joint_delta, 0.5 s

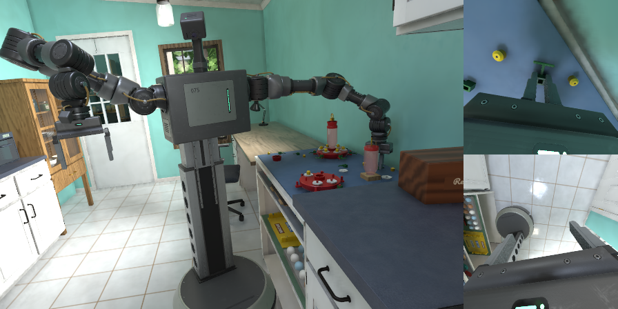R joints -2 120 8 135 -71 24 141, 316 -470 309, 0 0 -100, 0 -100 0, 110. L joints 85 78 -123 60 -55 17 4, 339 754 25, 0 0 -100, 96 27 0, 15. Torso joints 767. Base. Camera 1171 -406 481, -88 40 -25, 44 89 -10

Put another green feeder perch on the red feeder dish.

R502499499500499500499500 L596551536570385430477492
